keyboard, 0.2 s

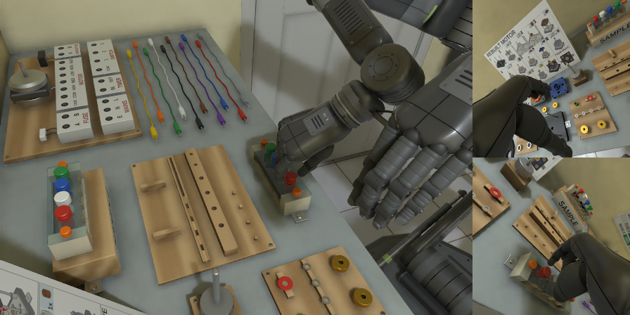R 104 452 457, -14 96 23, -93 -5 -37, 15, tips 15 26 124, 15 67 126, 6 45 64, -10 42 57, -22 41 52. L 179 277 275, 0 100 0, 86 0 51, 96, tips 15 12 123, 21 -106 124, 4 -106 125, -13 -107 122, -28 -104 102. Camera 517, 1 67 74, 100 -2 0

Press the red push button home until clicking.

R> middle 0 1 4 ring 0 0 4 little 0 -1 2
